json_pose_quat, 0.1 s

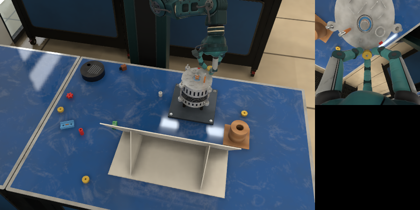R 353 384 176, 0 -1 -100, -95 -31 1, 25, tips 0 -21 152, 18 10 152, -18 11 152. Base. Camera 1214 387 981, -61 -16 -78, -24 97 -1
{"arm": {"position": [0.353, 0.384, 0.176], "rotation": [0.005, 0.809, -0.587, 0.001], "gripper": 0.025, "thumb": [0.000, -0.021, 0.152], "index": [0.018, 0.010, 0.152], "middle": [-0.018, 0.011, 0.152]}, "base": [0.000, 0.000, 0.000]}

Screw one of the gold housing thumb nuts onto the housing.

{"arm": {"position": [0.354, 0.384, 0.175], "rotation": [0.000, 0.906, -0.424, 0.000], "gripper": 0.021, "thumb": [0.000, -0.021, 0.151], "index": [0.015, 0.009, 0.151], "middle": [-0.014, 0.008, 0.150]}}
